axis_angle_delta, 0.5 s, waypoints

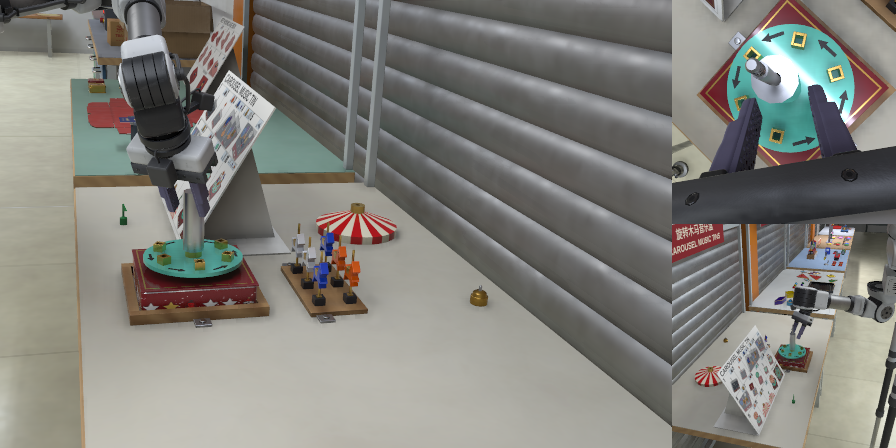R 632 -75 150, 27 41 -87, 83 -55 0, 39. Base. Camera 496 -1214 509, 29 90 -31, 96 -28 7

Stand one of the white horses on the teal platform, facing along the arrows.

position: 3.0 -4.0 1.0; rotation: -0.14 0.09 0.99 11.1; gripper: 3.2
base: 0.0 0.0 0.0
